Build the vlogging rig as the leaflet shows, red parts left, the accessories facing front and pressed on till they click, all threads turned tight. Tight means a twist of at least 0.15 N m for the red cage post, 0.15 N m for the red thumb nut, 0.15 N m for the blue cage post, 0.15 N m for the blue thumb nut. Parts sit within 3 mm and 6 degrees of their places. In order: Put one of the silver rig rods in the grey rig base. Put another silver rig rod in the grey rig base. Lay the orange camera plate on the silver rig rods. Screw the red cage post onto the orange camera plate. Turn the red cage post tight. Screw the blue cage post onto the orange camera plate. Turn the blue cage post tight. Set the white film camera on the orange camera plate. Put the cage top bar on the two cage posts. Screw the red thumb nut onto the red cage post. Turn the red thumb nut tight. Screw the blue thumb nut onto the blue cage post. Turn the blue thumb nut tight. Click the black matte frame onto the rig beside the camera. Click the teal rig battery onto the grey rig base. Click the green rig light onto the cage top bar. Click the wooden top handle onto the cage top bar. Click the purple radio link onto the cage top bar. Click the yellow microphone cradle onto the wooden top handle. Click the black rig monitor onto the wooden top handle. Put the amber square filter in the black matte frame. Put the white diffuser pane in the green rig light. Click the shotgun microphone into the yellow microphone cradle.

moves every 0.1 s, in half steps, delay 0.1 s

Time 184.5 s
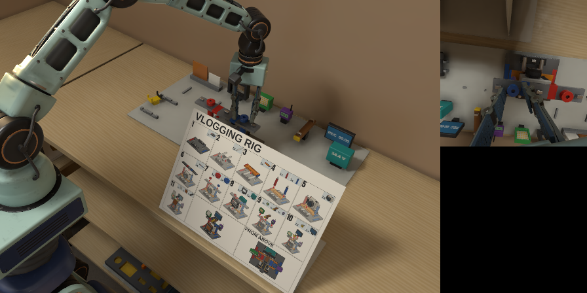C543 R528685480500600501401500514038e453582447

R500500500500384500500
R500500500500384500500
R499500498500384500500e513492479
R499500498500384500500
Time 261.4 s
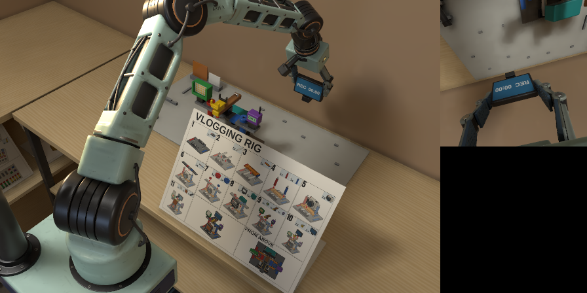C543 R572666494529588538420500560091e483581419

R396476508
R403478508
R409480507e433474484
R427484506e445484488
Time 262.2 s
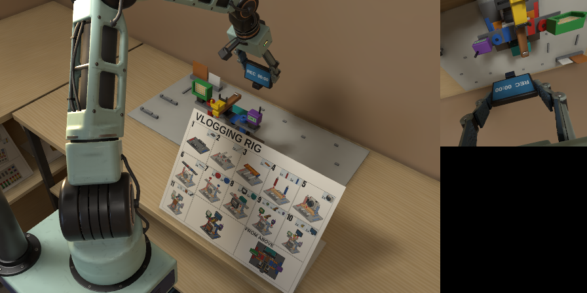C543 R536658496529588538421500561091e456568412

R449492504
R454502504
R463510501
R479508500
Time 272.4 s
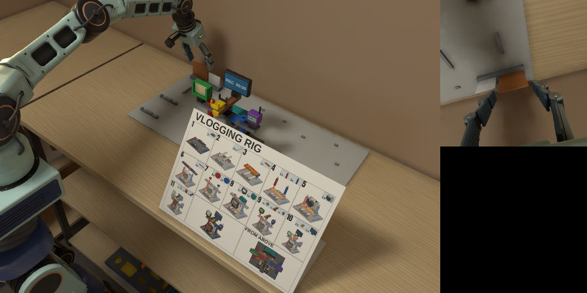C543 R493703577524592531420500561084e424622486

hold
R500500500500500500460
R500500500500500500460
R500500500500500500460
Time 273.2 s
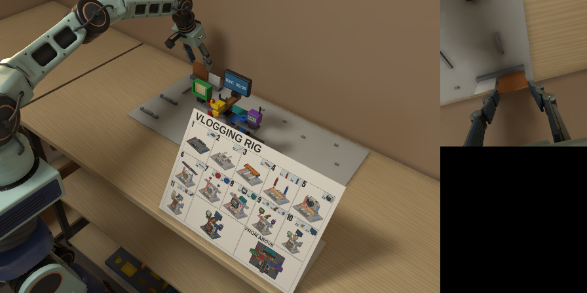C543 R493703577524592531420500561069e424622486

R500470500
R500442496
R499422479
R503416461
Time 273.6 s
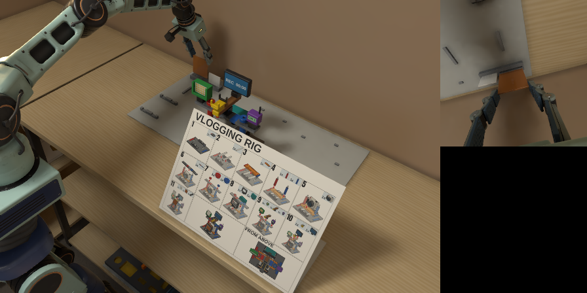C543 R493694576524592531420500560068e423618486

R504420440e461402481
R505432423500500500500e461404477
R508442412
R509446402499502498500
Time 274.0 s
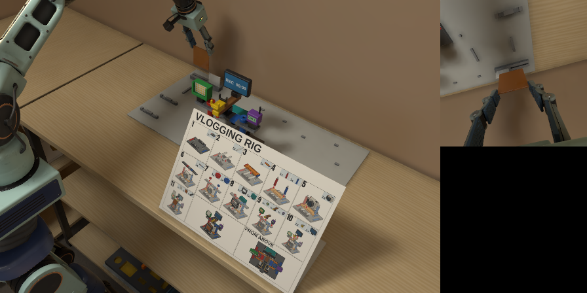C543 R494678562524591533420499560068e415597482

R508452400
R507452398
R509452397498500501500
R510452399500500500500
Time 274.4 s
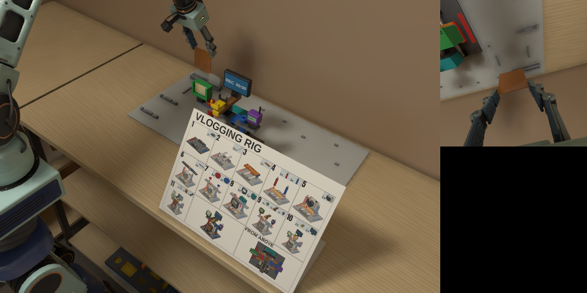C543 R495667540525591533420500560068e410577471

R509452397
R509452397
R511454401500500500500e489452442
R513454400
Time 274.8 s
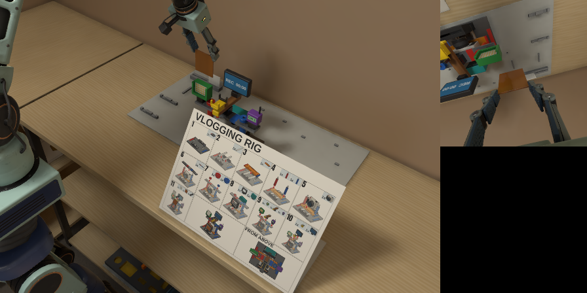C543 R497657518526590534420500560068e408563457

R510452399
R509452397
R510454399500500500500
R510460399
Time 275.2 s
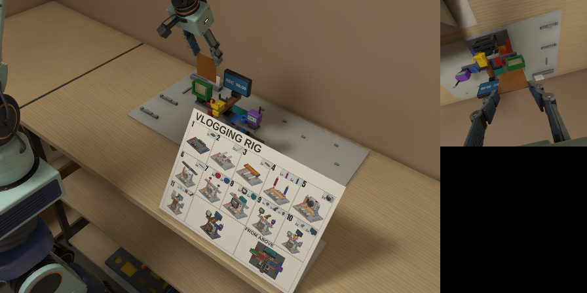C543 R499647496526590535420500560068e406553442

R510476399499500498500
R510500403
R509538429500502500500
R507570456
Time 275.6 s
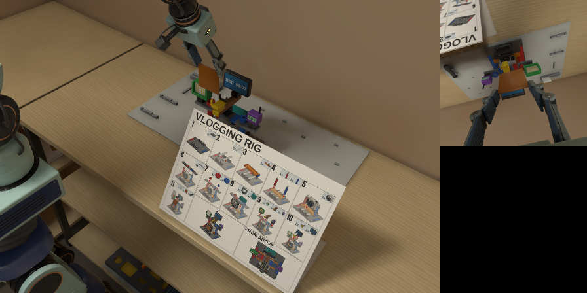C543 R501644475527589536420500560068e404547428

R502588480e527516530
R500592493e532520539
R502588499e538522536
R504582502
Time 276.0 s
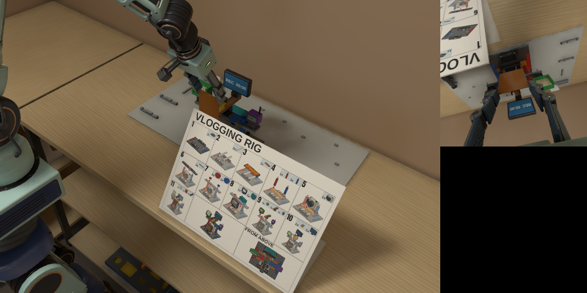C543 R502663471527590536420500560068e410550433

R510558513
R515534521
R512514516
hold
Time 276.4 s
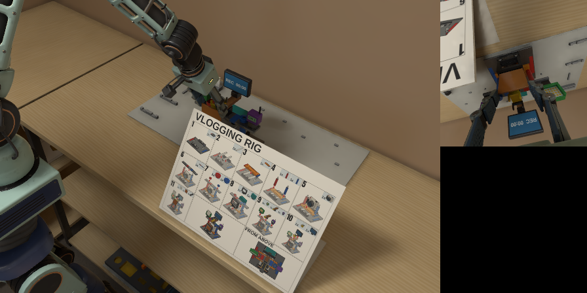C543 R504674474527590535420500561068e418555439

hold
hold
R503506501500498500500
R504510500
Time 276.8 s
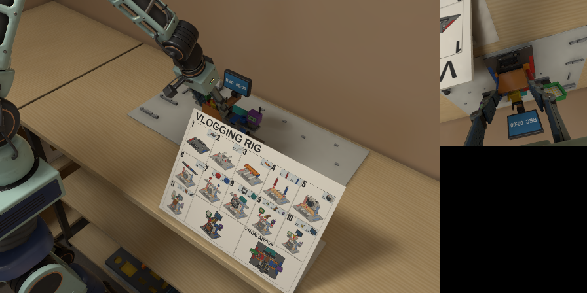C543 R504674475527589536420500560068e419556440

R504510500
R502506499
R500508500
R498510501
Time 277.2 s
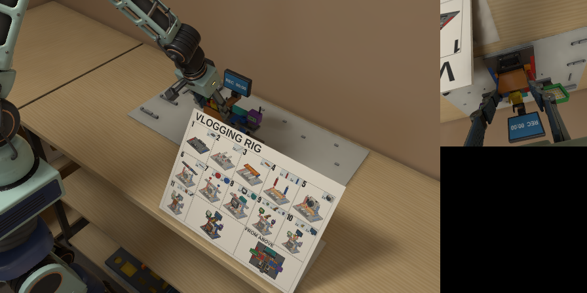C543 R505676475527589536420500560068e420556440

R503512505495500503500
R504510507491500505500
R504508507491500505500
hold
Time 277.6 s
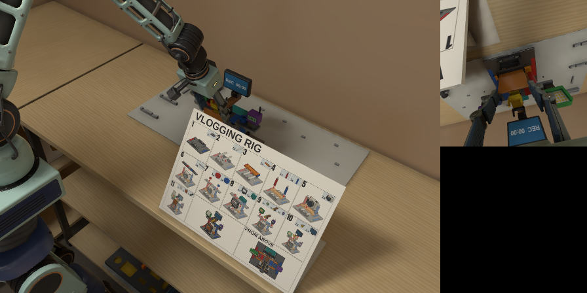C543 R506679476524592532420500560068e421558443

hold
R499498498502500499500
hold
hold
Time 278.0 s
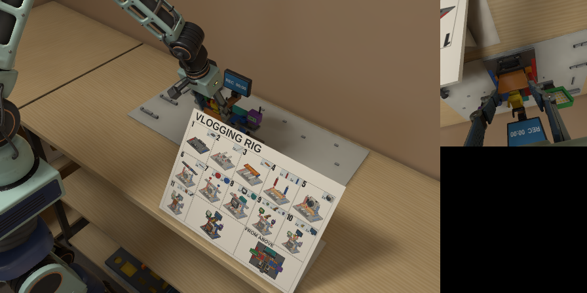C543 R505679476524592532420501560068e421559444

R500524500
R500550500
R500560500
R500552500
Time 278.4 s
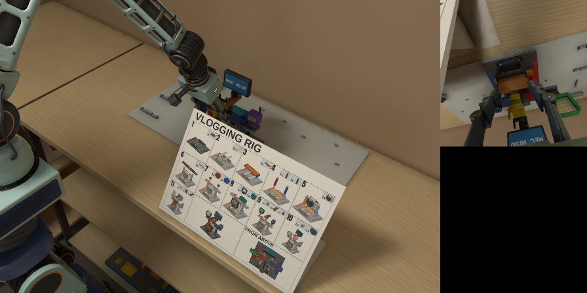C543 R506686476524592532420501560068e424561445

R500534500e519518512
R500514500500500500510
hold
hold
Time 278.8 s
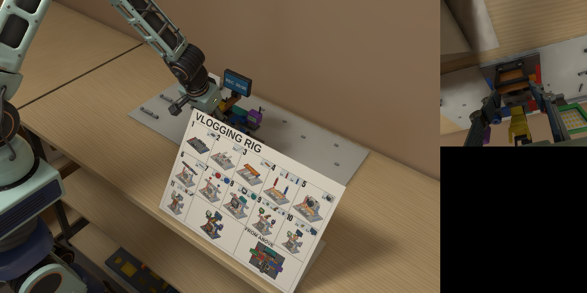C543 R506692476524592532420500560073e428564447

hold
R500496500
R500470500
R500440500
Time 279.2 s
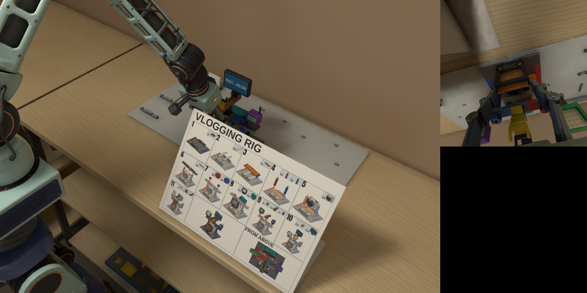C543 R506691476524592532420500560079e428564447

R499420503
R500410507500500500487
R500406516
R499406526
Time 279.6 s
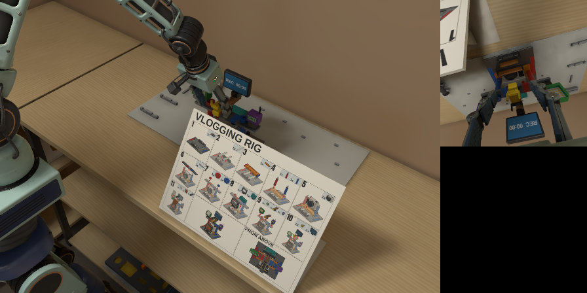C543 R505673477525592532420501560073e420558443

R498416540e463488501
R500422558e471496510
R500446582502500499500e482508525
R501470599e493520539
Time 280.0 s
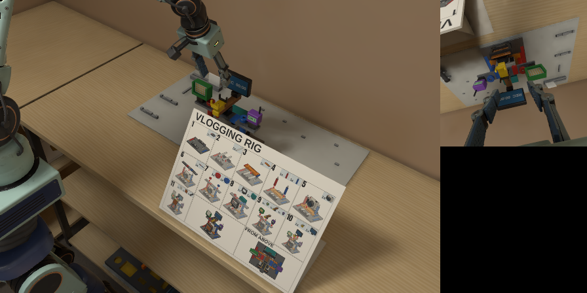C543 R505654487525592532420501560066e411555442

R501494608502500499500e501530553
R502506613503500498500e506536557
R501512616e506542557
R498512615503498498500e508546556
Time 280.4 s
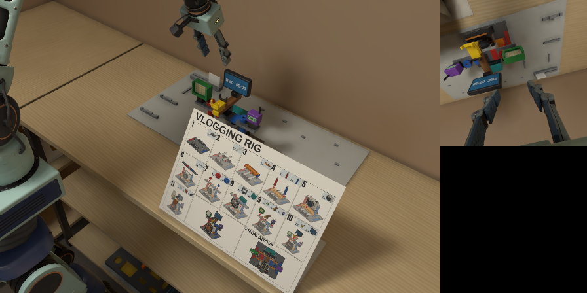C543 R505653511525591533420501560066e411561453

R501512611503498498500e508548553
R501512611505500497500e510552552
R500514614
R501516611503500498500
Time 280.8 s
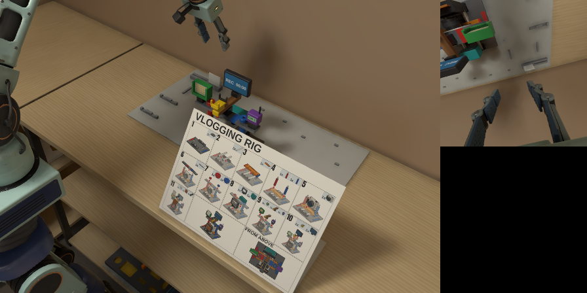C543 R505656535526590534420500560066e413572466

R503532603503500498500
R502552590
R502570573505500497500
R504582554
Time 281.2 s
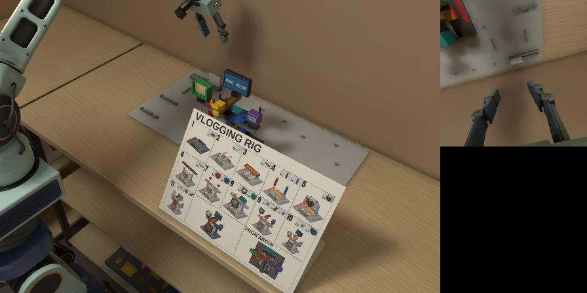C543 R505665556527590534420501560066e418588476

R504590537
R504596526
R503596517e507554519
R502594508
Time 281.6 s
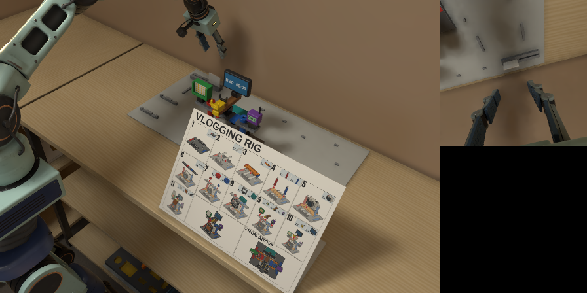C543 R505685564527589535420500560066e422601481

R500582504
R501564502
R501536502
hold
